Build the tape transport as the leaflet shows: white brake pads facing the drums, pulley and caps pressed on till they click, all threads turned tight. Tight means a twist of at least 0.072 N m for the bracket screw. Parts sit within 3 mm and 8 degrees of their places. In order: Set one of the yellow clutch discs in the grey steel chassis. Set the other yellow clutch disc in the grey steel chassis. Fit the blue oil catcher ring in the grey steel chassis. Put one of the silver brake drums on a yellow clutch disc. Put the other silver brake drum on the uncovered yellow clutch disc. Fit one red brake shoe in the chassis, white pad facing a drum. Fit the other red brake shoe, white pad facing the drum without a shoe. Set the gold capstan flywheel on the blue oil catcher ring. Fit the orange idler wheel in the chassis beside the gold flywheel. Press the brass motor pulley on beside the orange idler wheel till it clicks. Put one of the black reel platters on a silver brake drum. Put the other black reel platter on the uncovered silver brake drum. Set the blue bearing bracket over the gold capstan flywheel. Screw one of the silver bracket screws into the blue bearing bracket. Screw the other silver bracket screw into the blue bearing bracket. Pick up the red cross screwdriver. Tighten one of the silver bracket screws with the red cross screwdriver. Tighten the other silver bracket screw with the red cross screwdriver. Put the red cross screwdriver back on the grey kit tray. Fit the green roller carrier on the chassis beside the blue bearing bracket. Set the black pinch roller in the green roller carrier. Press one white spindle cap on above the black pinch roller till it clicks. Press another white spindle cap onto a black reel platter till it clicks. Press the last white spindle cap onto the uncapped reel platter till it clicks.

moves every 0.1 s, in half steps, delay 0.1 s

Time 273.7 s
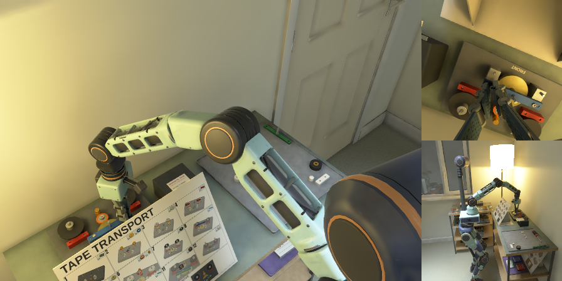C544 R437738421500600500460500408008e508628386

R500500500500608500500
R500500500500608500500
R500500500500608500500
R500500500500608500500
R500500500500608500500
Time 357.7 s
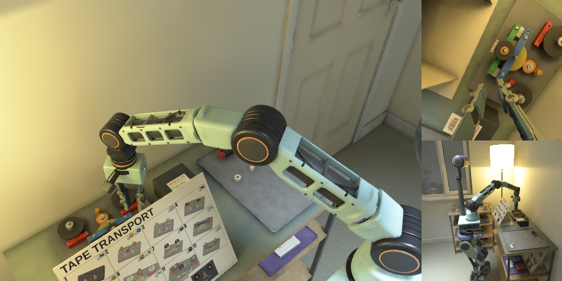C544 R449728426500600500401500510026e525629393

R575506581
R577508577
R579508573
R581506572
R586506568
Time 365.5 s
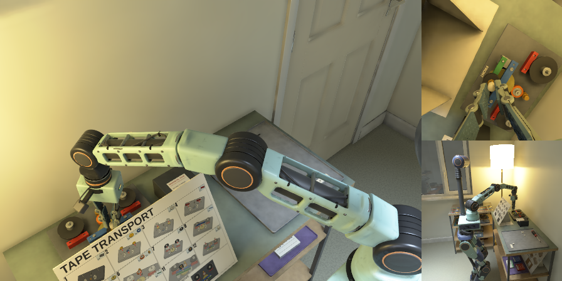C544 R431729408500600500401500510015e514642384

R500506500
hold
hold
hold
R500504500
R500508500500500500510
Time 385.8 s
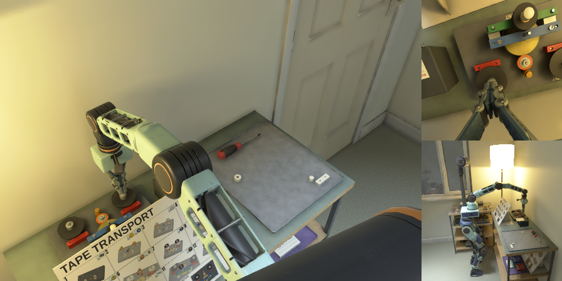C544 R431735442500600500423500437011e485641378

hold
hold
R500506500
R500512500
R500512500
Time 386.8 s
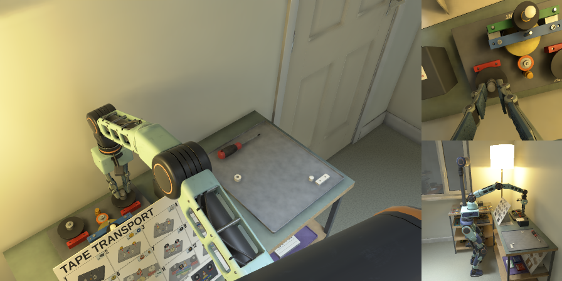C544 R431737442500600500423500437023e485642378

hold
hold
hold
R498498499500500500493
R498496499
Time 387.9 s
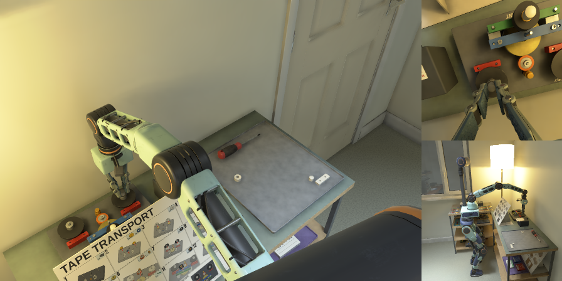C544 R431737442500600501423501437022e485642378

hold
hold
hold
hold
hold
hold
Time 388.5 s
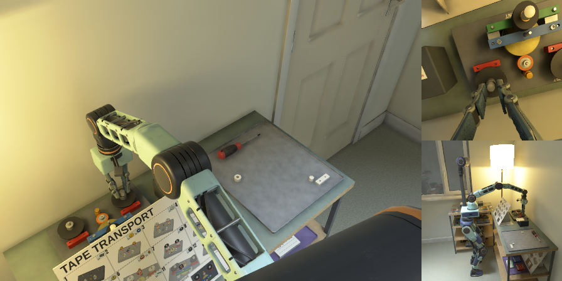C544 R431737442500600501423500437023e485642378

R502500501
hold
R502500501
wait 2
R504482502
R514468504500500500503
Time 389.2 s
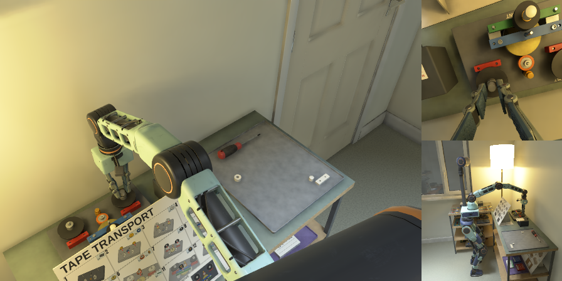C544 R431737442500600500423500437023e486641378

R550472512
R585488522
R604496528
R606500529
R606502527498500499500
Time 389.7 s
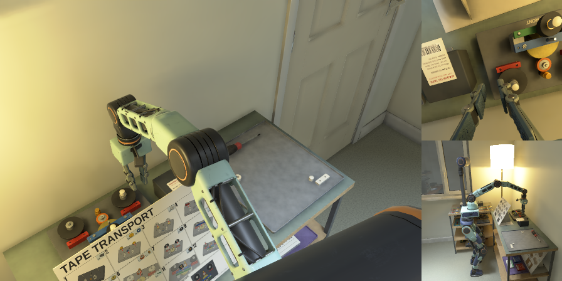C544 R450732448500600501423500437026e498631379

R608502528
R608502528
R606502527
R607502526
R609502522
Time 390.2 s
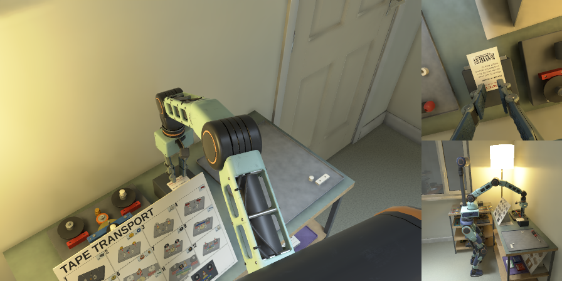C544 R479733456500600500423500437026e513626383

R606504518
R607506517
R608510515
R610512516
R608514515
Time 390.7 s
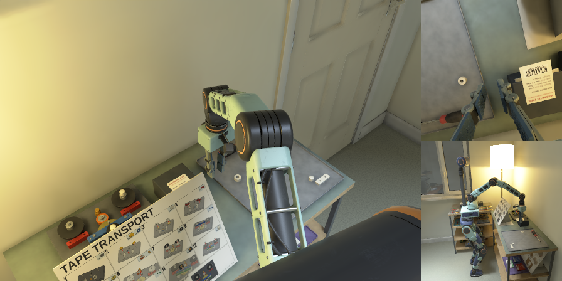C544 R509734461500600500423500437026e527625385

R608518515
R608520515
R608520515
R606518514
R606518514
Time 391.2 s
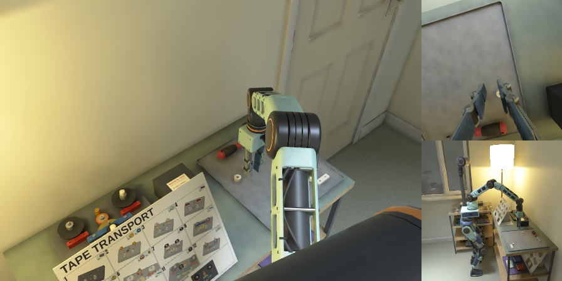C544 R538739465499600500423499437026e542630388

R607518517
R607518517
R608520515
R606520514
R598520512501502498500
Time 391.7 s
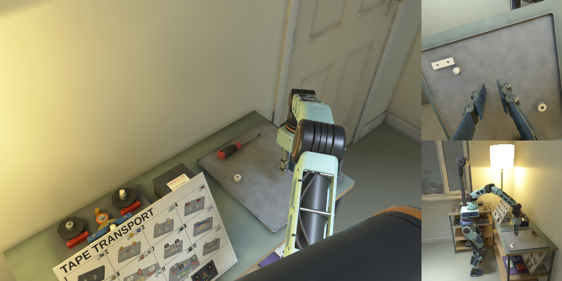C544 R568744470499600500423499437026e556641391

R584520513
R560518508
R537516506
R516510503
hold
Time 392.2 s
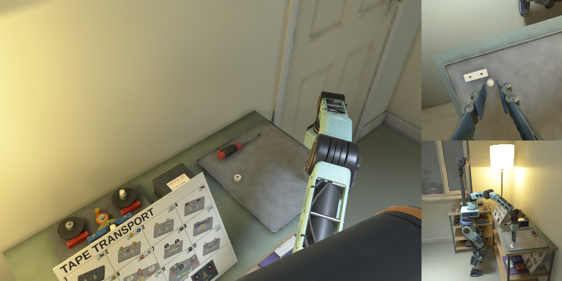C544 R585749473500600500422500437026e563651392

R500500500
hold
R499502502
R497514501
R496528500
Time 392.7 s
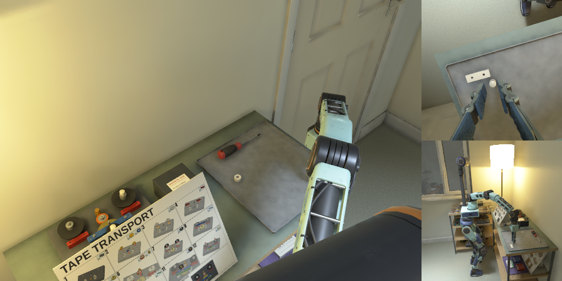C544 R585750473500600500422500437026e562652393

R496530500
R497524501
R500512500
R500504500
hold
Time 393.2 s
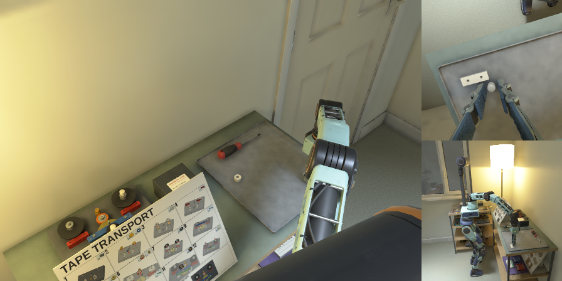C544 R584756473500600500422500437026e562654393

R500500500500498500482
hold
R500500500500500500500
hold
hold
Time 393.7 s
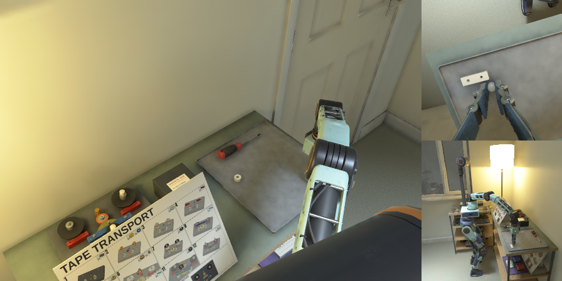C544 R584756473500600500423500437015e562654393

hold
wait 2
R500486500
R494472499
R465466495
R430466489
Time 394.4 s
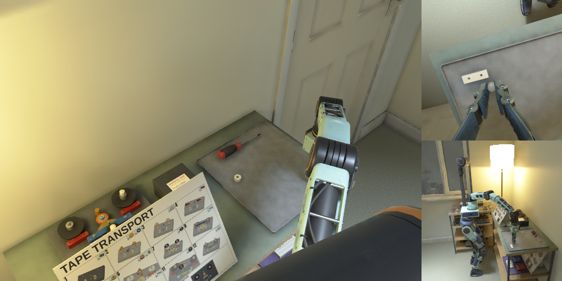C544 R581751472500600500423500437015e561649392

R407468487
R400472487e459446490
R397476485
R397476485
R394476486
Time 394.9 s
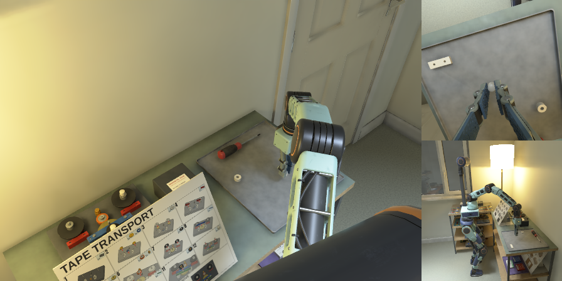C544 R554743468501600500423501437015e548634389

R394476486
R395476484
R397476485
R397478485
R395478484
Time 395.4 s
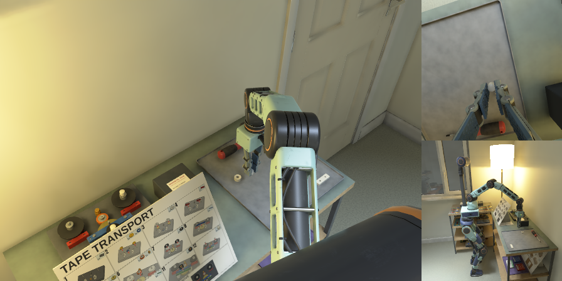C544 R525737464501600500422500437015e534626386

R396478487
R394480486
R397482485
R395484484
R394490482
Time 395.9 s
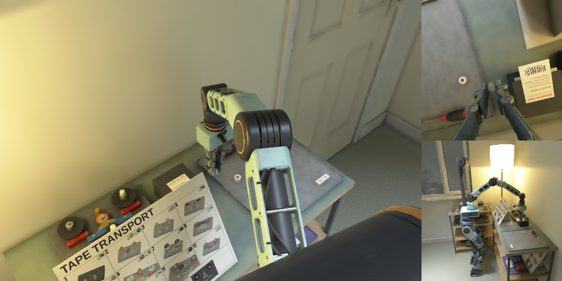C544 R497731459501600500422500437015e520624383

R396496478499500502500
R396498472
R397498465
R401500461
R401500456
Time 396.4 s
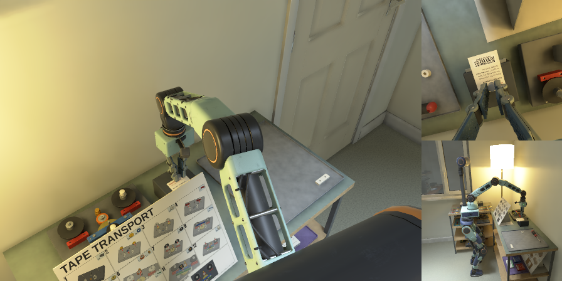C544 R468731450500600500422500437015e506625380

R402498454
R401498452
R403500453
R402500454
R402500454
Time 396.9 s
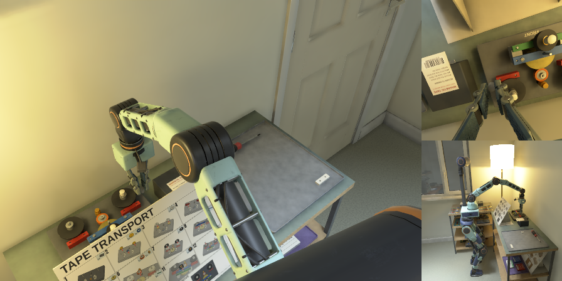C544 R442730437501600500422500437015e492627374

R401498452
R403500453
R402500454
R404502455
R405502453
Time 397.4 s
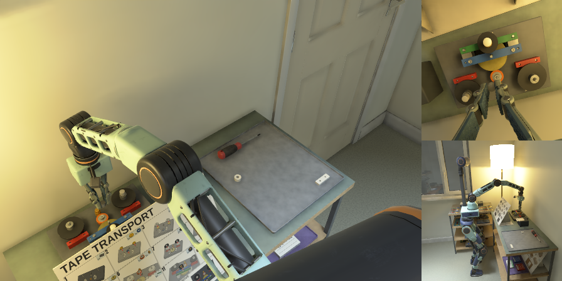C544 R415730424501600500422500437015e478636368

R410504456
R423508462
R446512475
R467514485
R485508493
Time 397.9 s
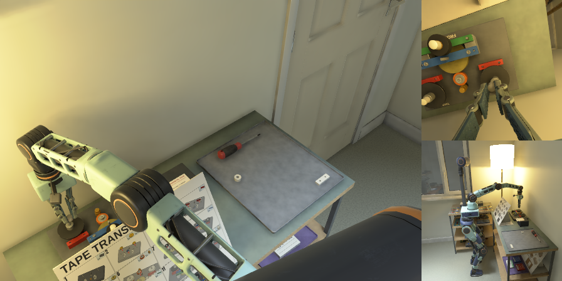C544 R397733415501600500423500437015e467649364

hold
hold
hold
R501508503
R501514503
R501514503
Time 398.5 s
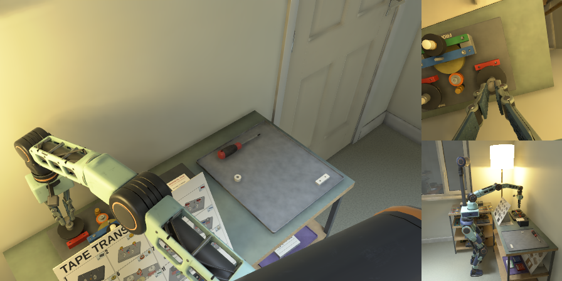C544 R397734415500600500423500437015e467650364

R500510500
R500506500
hold
hold
hold
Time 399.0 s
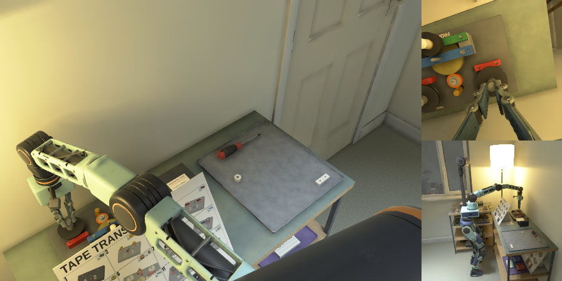C544 R397736415500600500422500437015e467651364

hold
hold
hold
R498498499
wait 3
R500506500
R500510500500500500510
R500508500500500500508
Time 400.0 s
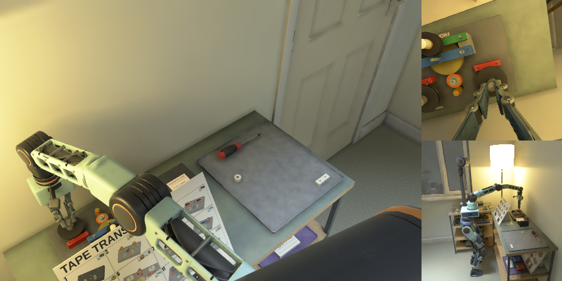C544 R397737415500600500423500437015e466651364

hold
hold
hold
hold
R500488500
R500478500500500500477
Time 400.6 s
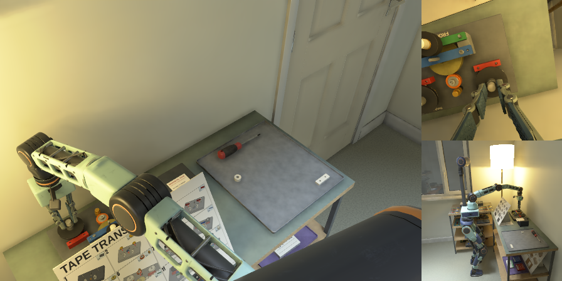C544 R397736415500600500422500437023e467651364

R500482500
hold
hold
hold
hold
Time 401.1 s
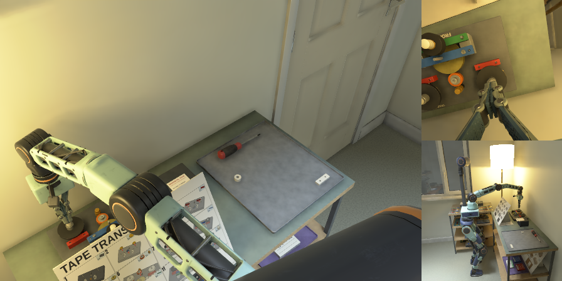C544 R397734415500600500423500437000e467650364

R500502500
R500506500
R500510500
R500514500
R499516502
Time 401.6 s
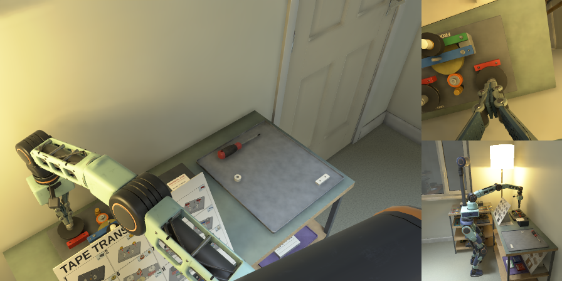C544 R397735415500600500423500437000e467650364

R500526500
R500536500
R500544500
R499550502
R499552502
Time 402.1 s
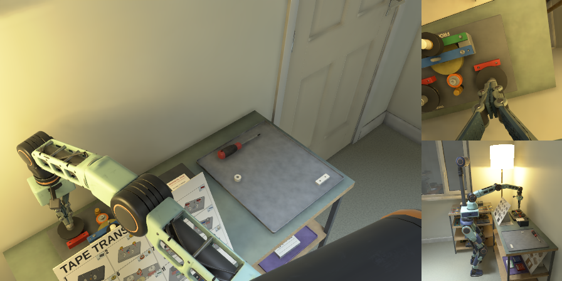C544 R397736415499600501422500437000e466651364

hold
hold
R499538502
R499522502
R499508502
R499498502500500500517
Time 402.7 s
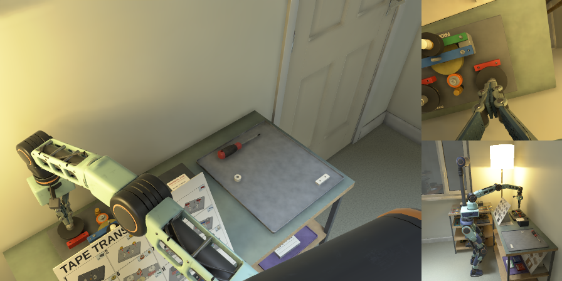C544 R397736415500600500423500437000e467651364

R499496502
hold
R498498499
hold
R500504500
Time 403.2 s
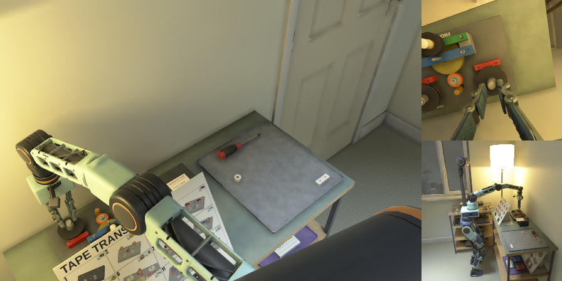C544 R397735415500600500422500437023e467650364

R500510500
R500512500
R500508500
R500504500
hold
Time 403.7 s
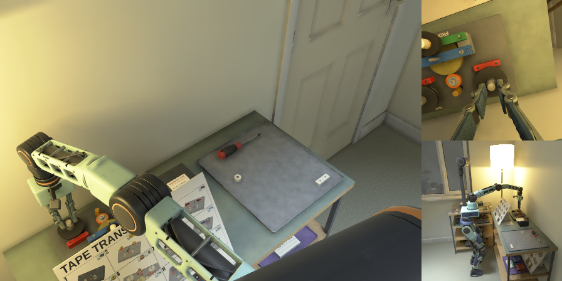C544 R397737415500600500422500437023e467650364

R500502500500500500486
hold
hold
hold
hold
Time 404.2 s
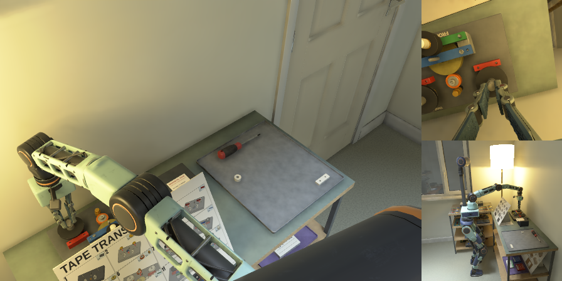C544 R397737415500600500422500437015e467651364

R500500500500500500494
R500498500
R500496500
R500494500
hold
hold
R500496500500500500510
R500498500500500500508
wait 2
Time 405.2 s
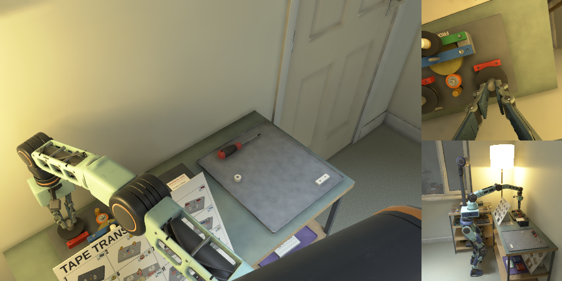C544 R397737415500600500423500437023e467651364

hold
hold
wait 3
R500486500
R501468498500500500537
R507444494
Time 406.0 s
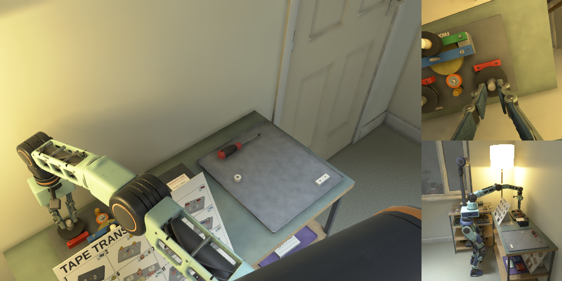C544 R397735415500600500423500437023e467649364

R518428486
R534422474
R546428462
R548440463e550410477
R541452468
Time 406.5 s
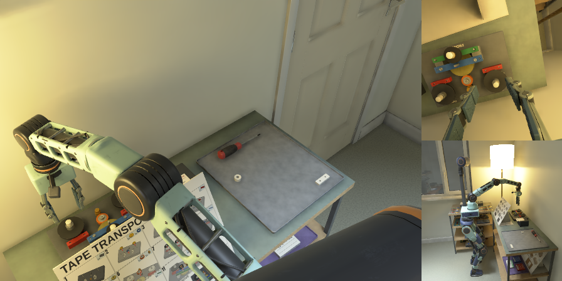C544 R405716409500600500423500437060e477626359

R530468479
R518480486
R508492493
hold
hold
